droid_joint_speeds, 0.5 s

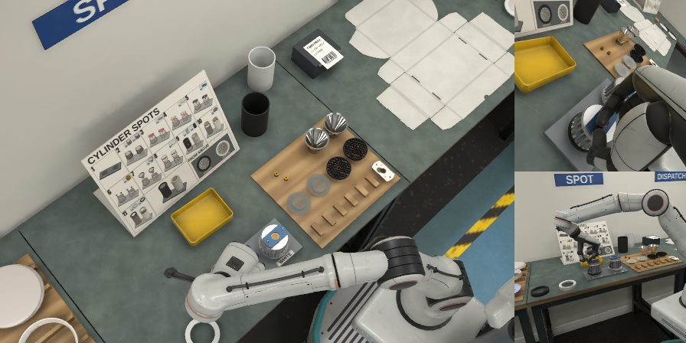R joints -50 30 72 -74 128 84, 504 353 88, 1 0 -100, 18 -98 0, 0, tips 24 52 154, 27 79 157, 9 64 89, -14 60 79, -31 59 72. Torso joints 325. Base. Camera 214 678 1566, 26 -36 -89, -76 -65 4

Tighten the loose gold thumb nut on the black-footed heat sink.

[0.00, 0.00, 0.00, 0.00, 0.00, 0.00, 0.97, -0.002, -0.021, 0.008, -0.003, 0.027, 0.010, 0.000, 0.000, 0.000, 0.000, 0.000, 0.000, 0.000, 0.000, 0.000, 0.000, 0.000, 0.000, 0.000]
